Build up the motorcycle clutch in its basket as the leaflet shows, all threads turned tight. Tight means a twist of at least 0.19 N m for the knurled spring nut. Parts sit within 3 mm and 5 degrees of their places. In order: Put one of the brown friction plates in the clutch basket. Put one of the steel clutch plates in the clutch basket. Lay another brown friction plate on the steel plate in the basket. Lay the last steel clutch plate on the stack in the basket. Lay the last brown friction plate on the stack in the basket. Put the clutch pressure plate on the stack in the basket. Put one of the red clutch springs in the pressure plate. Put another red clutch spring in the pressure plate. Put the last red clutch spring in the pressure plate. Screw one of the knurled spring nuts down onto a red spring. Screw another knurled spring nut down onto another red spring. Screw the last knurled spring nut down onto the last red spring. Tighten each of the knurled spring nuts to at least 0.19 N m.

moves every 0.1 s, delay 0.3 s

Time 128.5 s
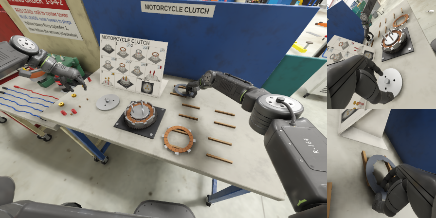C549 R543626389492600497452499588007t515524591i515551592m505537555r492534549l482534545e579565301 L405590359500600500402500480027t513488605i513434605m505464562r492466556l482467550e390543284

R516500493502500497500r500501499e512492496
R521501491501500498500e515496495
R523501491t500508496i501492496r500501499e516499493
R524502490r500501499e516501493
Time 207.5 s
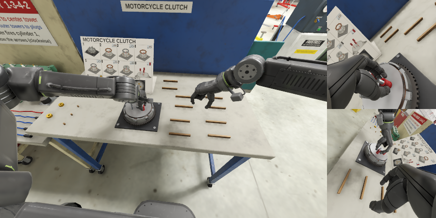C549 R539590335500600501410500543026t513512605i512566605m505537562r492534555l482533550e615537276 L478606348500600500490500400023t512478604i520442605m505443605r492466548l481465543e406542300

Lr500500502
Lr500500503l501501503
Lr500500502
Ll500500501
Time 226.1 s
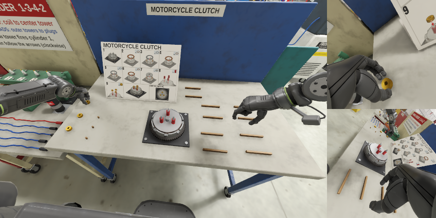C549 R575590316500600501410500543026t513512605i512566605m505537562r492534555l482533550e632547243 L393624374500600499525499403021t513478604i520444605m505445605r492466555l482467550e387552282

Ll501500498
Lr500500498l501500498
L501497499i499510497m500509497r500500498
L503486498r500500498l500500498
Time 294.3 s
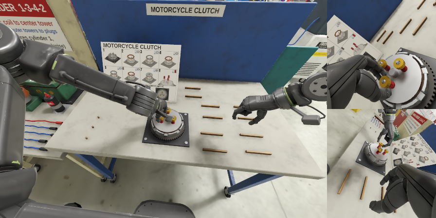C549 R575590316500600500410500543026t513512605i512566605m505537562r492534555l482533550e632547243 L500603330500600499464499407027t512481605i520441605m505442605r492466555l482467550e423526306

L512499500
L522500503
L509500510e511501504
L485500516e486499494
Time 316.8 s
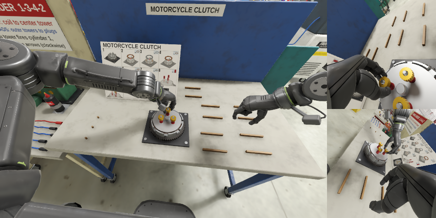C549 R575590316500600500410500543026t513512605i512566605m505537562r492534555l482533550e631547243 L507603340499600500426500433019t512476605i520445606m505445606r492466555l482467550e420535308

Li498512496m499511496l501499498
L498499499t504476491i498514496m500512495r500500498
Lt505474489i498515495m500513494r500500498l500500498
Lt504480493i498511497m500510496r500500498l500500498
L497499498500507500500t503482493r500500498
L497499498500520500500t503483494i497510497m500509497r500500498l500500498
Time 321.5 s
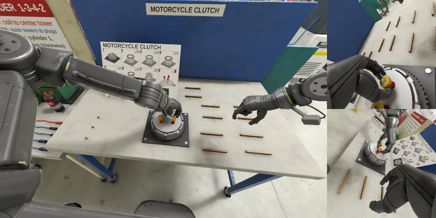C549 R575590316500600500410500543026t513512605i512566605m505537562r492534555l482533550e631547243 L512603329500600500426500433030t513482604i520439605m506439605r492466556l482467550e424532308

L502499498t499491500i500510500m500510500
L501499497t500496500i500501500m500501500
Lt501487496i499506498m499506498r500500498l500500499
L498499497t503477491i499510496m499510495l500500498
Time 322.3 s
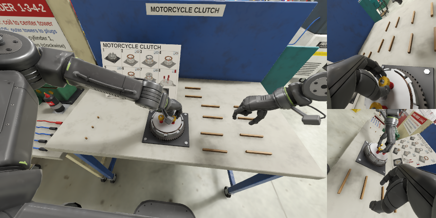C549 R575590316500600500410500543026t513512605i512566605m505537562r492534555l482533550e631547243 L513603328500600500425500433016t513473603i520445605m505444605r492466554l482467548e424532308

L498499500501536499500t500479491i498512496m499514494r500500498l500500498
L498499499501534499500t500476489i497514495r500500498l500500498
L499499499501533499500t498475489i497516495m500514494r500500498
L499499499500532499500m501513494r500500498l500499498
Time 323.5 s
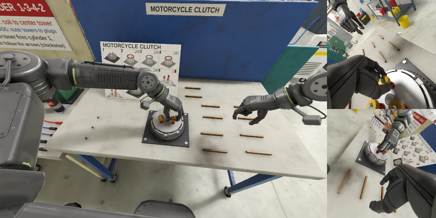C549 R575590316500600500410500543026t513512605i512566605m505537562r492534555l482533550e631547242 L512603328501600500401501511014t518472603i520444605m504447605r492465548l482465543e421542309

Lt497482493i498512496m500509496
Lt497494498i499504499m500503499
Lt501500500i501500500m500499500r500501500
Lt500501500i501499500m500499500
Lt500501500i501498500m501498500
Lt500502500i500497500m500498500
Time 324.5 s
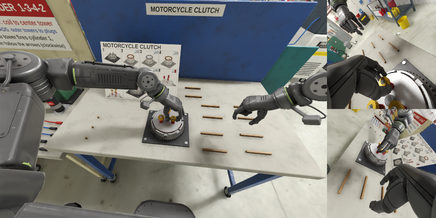C549 R575590316500600500410500543026t513512605i512566605m505537562r492534555l482533550e631547243 L512603328501600500401501512021t518476604i521441605m504442605r491465547l482465543e421542309

L499500499500497500500r500500504l501502505
L499500499500484501500t499501500e501482497
L499500499500469501500r500500503l501501503
L499499499500460500500e509456492
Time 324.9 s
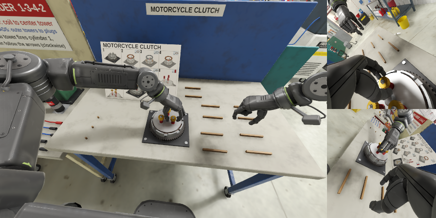C549 R575590316500600500410500543026t513512605i512566605m505537562r492534555l482533550e631547243 L512603328501600500401501512029t514481605i520440605m505439605r492466552l481466546e421542309

L499499498500458500500t499500500e509469494
L499499497500457500500
L499497499500457499500
L495488501501469498500
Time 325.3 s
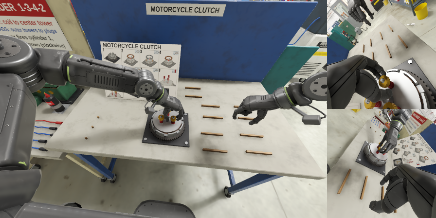C549 R575590316500600500410500543026t513512605i512566605m505537562r492534555l482533550e631547243 L512603329500600500403500474030t513482604i520440605m505439605r492466555l482468550e423529307

L487479502501484498500
L473482502501495500500
L462491502
L467507502
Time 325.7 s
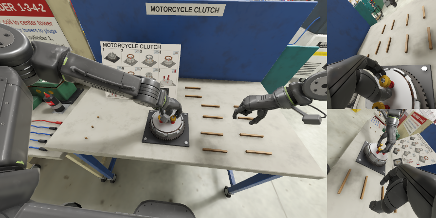C549 R575590316500600500410500543026t513512605i512566605m505537562r492534555l482533550e631547243 L511601328501600500424500435030t513482605i520439605m505439605r492466555l482468550e422527306

L480518501
L493518500e498509503
hold
hold
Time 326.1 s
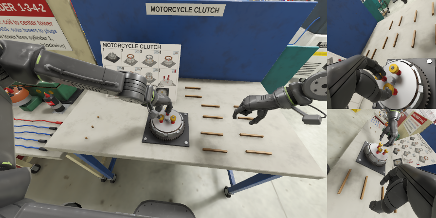C548 R575589316500600500410500543026t513512605i512566605m505537562r492534555l482533550e631547243 L500599330500600500426501433030t513482605i520440605m505439605r492466555l482468550e413529302

L499500499
hold
Lt500498500i500502500m500502500
L500499499t500495500i500505500m500507500
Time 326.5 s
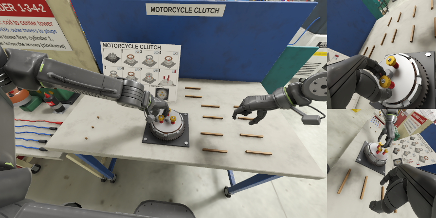C549 R575590316500600500410500543026t513512605i512566605m505537562r492534555l482533550e631547243 L499603330500600500426500433030t513482605i520440605m505439605r492466555l482468550e413530302

Lt500495500m500510500
L500499498t500495500i500505500m500505500
Lt500496500i500499500m500499500
L498499497t500496500
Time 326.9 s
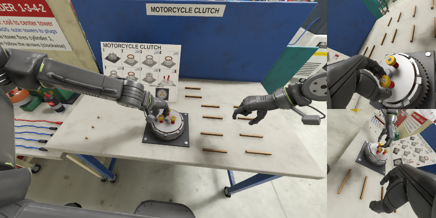C549 R575590316500600500410500543026t513512605i512566605m505537562r492534555l482533550e631547243 L499603330500600500426500433024t513479605i520442605m505443605r492466555l482468550e413530302

L498499497500501500500t500497499i499504499m500504499
L498500498500513500500t501485495i499511498m500511497r500500499l500499499
L498500499500526500500t503475489i498517495m499516493r500500497l500500498e495501497
L498500499500534500500t503472487i498518494m499518492l501500498e494505498
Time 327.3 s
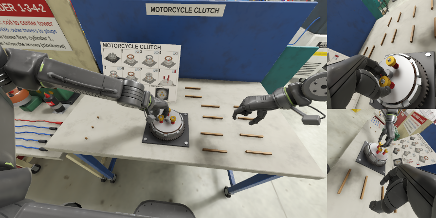C549 R575590316500600500410500543026t513512605i512566605m505537562r492534555l482533550e631547243 L499603329500600500426500433020t513475605i520442606m505443606r492466555l482468550e413530302

L498499499500536499500t502473487l501500498
L499499499500535499500t500474488m500515494r500500498l501500498
L499499498500534499500t498475489m501514494r500500498l500500498
L499499498500532499500t496476489m501513494r500500498l500500498
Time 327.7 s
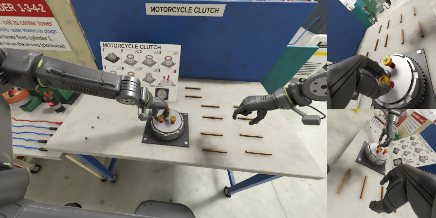C549 R575590316500600500410500543026t513512605i512566605m505537562r492534555l482533550e631547242 L499603329499600500409499459015t516472604i521443606m504446605r492466553l482467548e411531301

L499499498500529499500t495478490i496516494m502512494r500500498l500500498
L499499498500520499500t494480491i497515495m502511495r500500498
L499499497500511500500t493482492r500499498l500499498
Lt492482492i498515495m501510496
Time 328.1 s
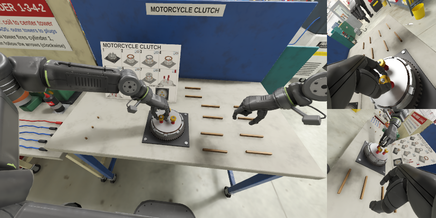C549 R575590316500600500410500543026t513512605i512566605m505537562r492534555l482533550e631547242 L499603330500600500400500498013t518471604i521444606m503447605r492466551l482467546e410540303

Lm501509496r500499499
Lr500499499l500499499
Lt497485495i497511497m501507497
Lt499494498i499504499m500503499
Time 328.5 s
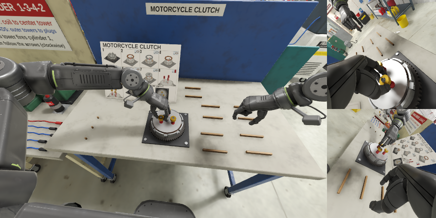C549 R575590316500600500410500543026t513512605i512566605m505537562r492534555l482533550e631547242 L499603330501600500401500512014t514472604i521443606m504448605r492466548l482466543e411542303

Lt501500500i500499500m500499500r500501501l500501501
Lt501501500
Lt500502500i500499500m501498500
Lt500502500i500498500m500499500
Lt500506500i500495500m500496499
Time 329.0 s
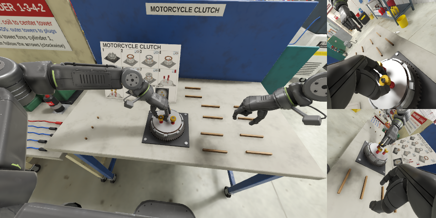C549 R575590316500600500410500543026t513512605i512566605m505537562r492534555l482533550e631547242 L499603330500600500401500512017t514474604i521442606m503446606r492466548l482466543e411542304

Lt500506500i500497500m501496499r500500502l500500502
Li499499500m501496499r500499504
Lt499503501m502498500r500500504
L499500500500498500500l501501504
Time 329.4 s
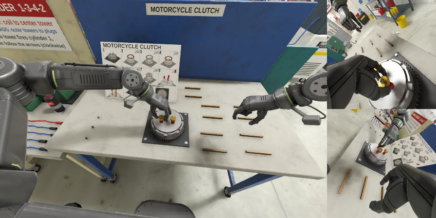C549 R575590316500600500410500543026t513512605i512566605m505537562r492534555l482533550e631547243 L499603330500600500401500512025t514478604i521439606m503442605r492466549l482467544e411542304

L499500500500485500500e499488497
L499499499500470500500m500501500r500500502
L499499499500460500500
L499498498500456500500l500500501e503472494
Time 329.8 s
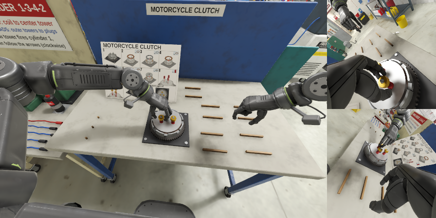C549 R575590316500600500410500543026t513512605i512566605m505537562r492534555l482533550e631547243 L499603330500600500401500510031t513482605i520439606m505439605r492466553l482467547e411541304

L500499498500456500500r500500501
L501498499500457499500
L504489505501469498500
L507479511501483499500
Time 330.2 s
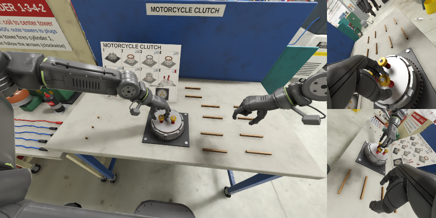C548 R575590316500600500410500543026t513512605i512566605m505537562r492534555l482533550e631547243 L499604330499600500407499462030t513482605i520439606m505440605r492466554l482468550e411531302

L515481521
L521491528
L519507525
L510518515e517511511
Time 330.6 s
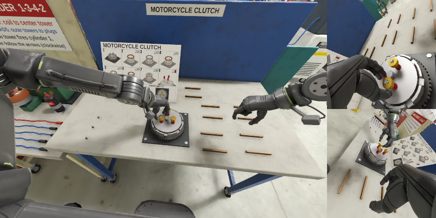C549 R575590316500600500410500543026t513512605i512566605m505537562r492534555l482533550e631547243 L501599332500600500426500433030t513482605i520439606m505440605r492466555l482468550e415529303

L503518505e507509506
L499509500e501504502
hold
hold
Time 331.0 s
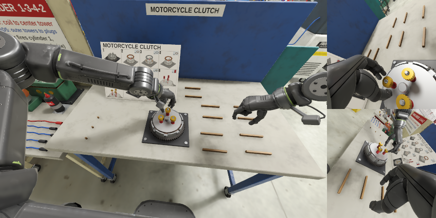C549 R575590316500600500410500543026t513512605i512566605m505537562r492534555l482533550e631547243 L506602340499600500426499433030t513482605i520439606m505440605r492466555l482468550e421531307

hold
hold
hold
L501499499t500493499i500507499m500505500
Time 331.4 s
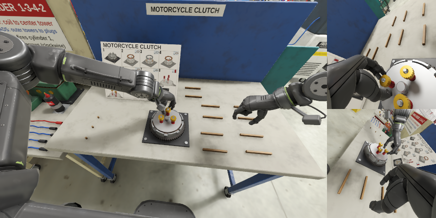C549 R575590316500600500410500543026t513512605i512566605m505537562r492534555l482533550e631547243 L506603340500600500426500433030t513482605i520439606m505440605r492466555l482468550e421531307

L502499498m500510500
Lt500494500i500506500m500505500
Lt500496500i499500500m500502500
Lt500497499i499502500m500503499
L498500497500502499500t502485495i499508498m500509497r500500499l500499499
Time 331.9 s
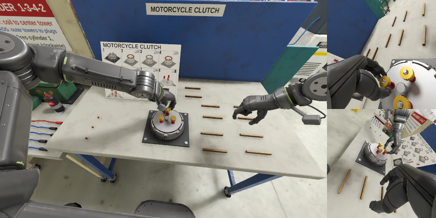C549 R575590316500600500410500543026t513512605i512566605m505537562r492534555l482533550e631547243 L507603340500600500426500433019t513477604i520444605m505445606r492466555l482468550e422531307

L498500498500514500500t503474489i498515495m499515493r500500497l501500498
L498500498500527500500t504472487i498516494m499517492
L498499499500534500500t503472487i497517494m499518492l501500498
L498499499500535499500r499500498l500500498
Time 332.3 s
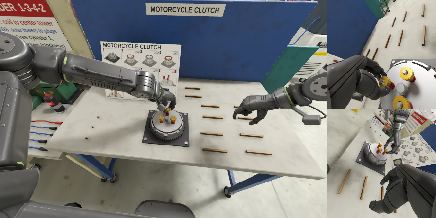C549 R575590316500600500410500543026t513512605i512566605m505537562r492534555l482533550e631547243 L507603340500600500422500437016t513474604i520445605m505445605r492466554l482467549e421531307

L499499499500534499500m502515493r499500498l500500498
L499499499500533499500t498474488m503513494r500500498l500500498
L499499499500532499500t496475489r500500498l500500498
L499499497500528499500t493476490i499517494m500512495r500499498
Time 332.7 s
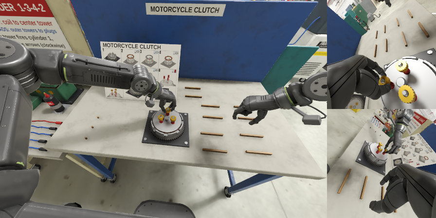C549 R575590316500600500410500543026t513512605i512566605m505537562r492534555l482533550e631547242 L507603340500600500403500474013t518472603i518444605m502449605r492466551l483467546e419537307

L499499497500519499500t492477490m500511495r500499498l500499498
Lt490479491i499516495m501510495r500499498
Lt489480491i500515495
Lt488481492m501509496r500499499l500499499
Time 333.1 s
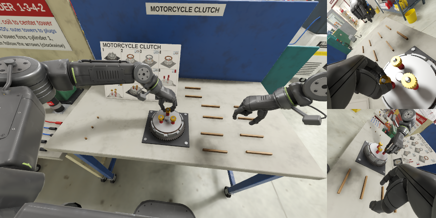C549 R575590316500600500410500543026t513512605i512566605m505537562r492534555l482533550e631547242 L507603340500600500400500507014t519473604i519444606m504449605r492466549l482467544e420546309

Lt488481492i499514495m500509496
Lt495486495i499510497m500507497
L498499497t497495498i499503499m500502499
Lt501500500i500499500m501500500r500501500l500501501
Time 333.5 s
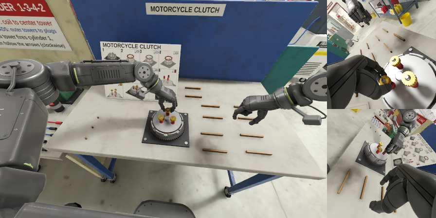C549 R575590316500600500410500543026t513512605i512566605m505537562r492534555l482533550e631547242 L507603341501600500400501509015t518474604i521445605m504448605r492465547l482466543e420546309

Lt501501500i499498500m501499500
Lt500502500i500498500m501498500
Lt500502500i500498500m501498500
Lt498506500i500495500m500493499r500500501
Lt496505501i500497500m501493499r500500503l501500503
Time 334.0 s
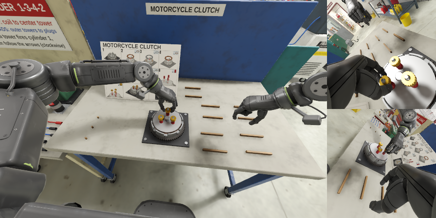C549 R575590316500600500410500543026t513512605i512566605m505537562r492534555l482533550e631547242 L507603341501600500400501510018t519475604i520442606m504447606r492465548l482467544e420546309

Lt495505501i500499500r500501503
Lm501498500r500501505l501500505
L499500499500498500500t497501500m500501500
L499500499500485501500r500500503e497486497
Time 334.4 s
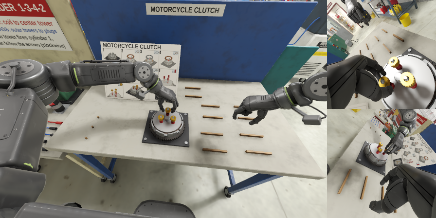C549 R575590316500600500410500543026t513512605i512566605m505537562r492534555l482533550e631547243 L507603340501600500401501510029t516480604i520438606m505439605r492466549l482467545e420546310

L499499499500470501500
L499499499500459500500r500500502l500500501
L499499499500456500500
L499499498500457500500
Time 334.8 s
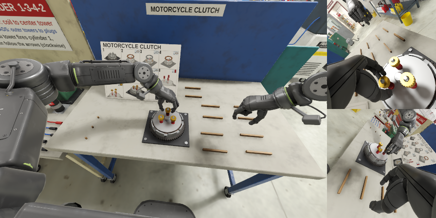C549 R575590316500600500410500543026t513512605i512566605m505537562r492534555l482533550e631547243 L507603340500600500400500499030t513482605i520439606m505439605r492466554l482467549e419542308

L500497497500459499500e509482498
L503487493500471498500
L505479488
L510482475
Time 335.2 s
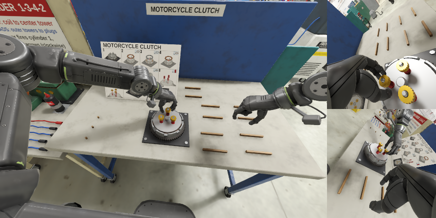C549 R575590316500600500410500543026t513512605i512566605m505537562r492534555l482533550e631547243 L507604340499600499414499448030t513482605i520439606m505439605r492467555l482467550e422529307

L514493466501499500500
L512508471
L507518483500500500500
L502517493
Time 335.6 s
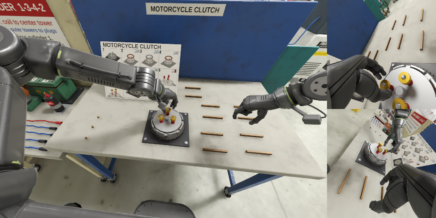C549 R575589316500600500410500543026t513512605i512566605m505537562r492534555l482533550e631547243 L510598334501600500426500433030t513482605i520439606m505439605r492467555l482467550e423526306

hold
hold
hold
hold
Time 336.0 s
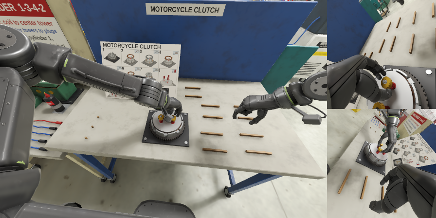C549 R575590316500600500410500543026t513512605i512566605m505537562r492534555l482533550e631547243 L512603329500600500426500433030t513482605i520439606m505439605r492467555l482467550e425530308

L500499499t500497500i499504500m500502501
L500499499t500495500i499506500m500508501e503496500
L500499498i500506500m500510500
L499499498t500495500i500506500m500506500
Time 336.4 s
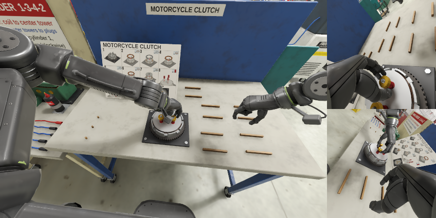C549 R575589316500600500410500543026t513512605i512566605m505537562r492534555l482533550e631547243 L512603329501600500426500433030t513482605i520439606m505439605r492467555l482467550e425530308

L498499498t500496500i500501500m500501499
L497499497500502500500t500498500
L497500497500514500500t501490497i499508498m500509497r500500499l500500499
L497500498500527500500t502479492i498514495m499514494r500500498l500500498
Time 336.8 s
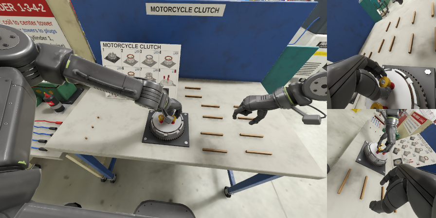C549 R575590316500600500410500543026t513512605i512566605m505537562r492534555l482533550e631547243 L513603328501600500426500433019t513477605i520445606m505445606r492467555l482467550e425529308

L498500499500534500500t503474488i498518494m499518492r500500497
L498499499500535499500t502476489l500500498
L499499499501534499500t500477490m500516493r500500498l501500498
L499499499500533499500t497477490i497518494r500500498
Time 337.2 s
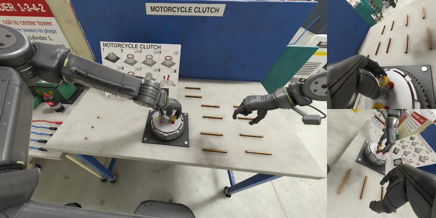C549 R574590316500600500410500543026t513512605i512566605m505537562r492534555l482533550e631547242 L512603328500600500414500450016t514473604i520444606m505445606r492467554l482467549e424527306

L499499498500531499500t495478490m501513494r500500498l500500498
L498499498500528499500t493480491i496516494m501511495r500500498l500500498
L498498497500519499500t491481492i497515495r499500498
L498498497t490483493m501510496r499500498l500500498
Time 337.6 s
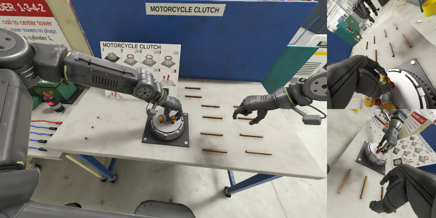C549 R574590316500600500410500543026t513512605i512566605m505537562r492534555l482533550e631547242 L512603329500600500401500489013t520472603i521445606m503448605r492467551l483467547e422535308

L498498497500504500500t489483493r500499498
Lt488484493l500499499
Li497515495r500499499l500499499
Lt495489496i498511497m501508497
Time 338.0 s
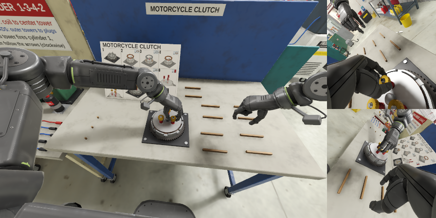C549 R574590316500600500410500543026t513512605i512566605m505537562r492534555l482533550e631547242 L512603329501600500400501509013t520472603i521444606m503448605r492467549l482467544e421540309

Lt501495499i499504499m501502499
Lt507500500i501500500m500499500l500501500
Lt506500500i500499500m500498500
Lt504501500i500499500m500498500
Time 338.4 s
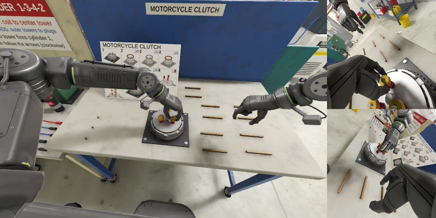C549 R574590316500600500410500543026t513512605i512566605m505537562r492534555l482533550e631547242 L512603329501600500400501510015t513473603i521443606m503448605r492466548l482466543e421540309

Lt502502500i499499500m500498500
Lt499506500i499496499m500495499r500500502l500500501
L499500499t496506500i499497499m501494498r500501503l500500503
Lt495505501
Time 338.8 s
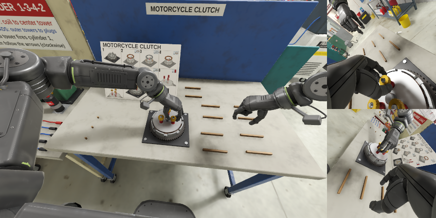C549 R575590316500600500410500543026t513512605i512566605m505537562r492534555l482533550e631547242 L512603329501600500401501510019t519474604i521441606m503444606r492466548l482467543e421540309

Lt495503501i500501500m502498500r500500505l501501504
L499500499500497500500i500501500r500500504
L499500499500484500500t498501500m501501501l501500503e502481497
L499499499500470501500r500500502
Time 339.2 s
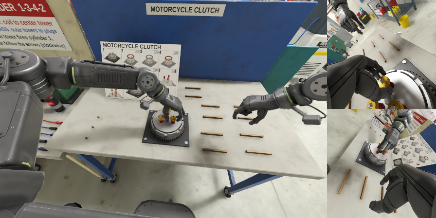C549 R575590316500600500410500543026t513512605i512566605m505537562r492534555l482533550e631547243 L512603329501600500401501510029t515480604i520438605m504438604r492467551l481467546e421540309

L499499499500461500500l500500501e513455492
L499499498500458500500l500500501e510466493
L499499497500458499500
L499497499500458499500
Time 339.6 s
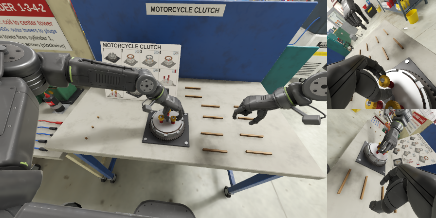C549 R575590316500600500410500543026t513512605i512566605m505537562r492534555l482533550e631547243 L512604329500600500401500486030t513482605i520439605m505439605r492467555l482467549e423530307

L495488501501469499500
L488479502
L474481502
L462491502e467495482
